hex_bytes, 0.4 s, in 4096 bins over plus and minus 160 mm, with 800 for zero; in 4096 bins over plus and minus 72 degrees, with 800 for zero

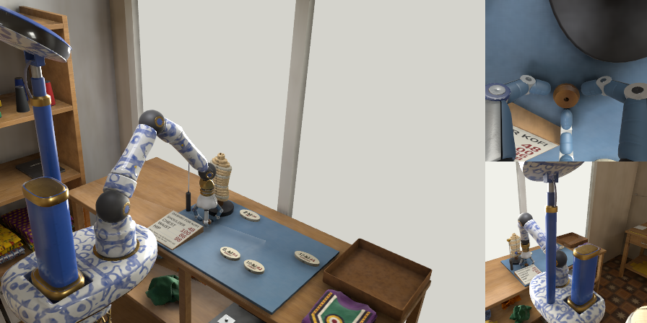R -106 1098 1682, 1 100 1, 86 0 -50, 46, tips 0 -31 133, 27 15 132, -27 16 132. Base. Camera 1960, 2 43 90, 100 -4 0

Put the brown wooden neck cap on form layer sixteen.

800800800800800800BDB8008328007C17E57FF8377D97FC800800800
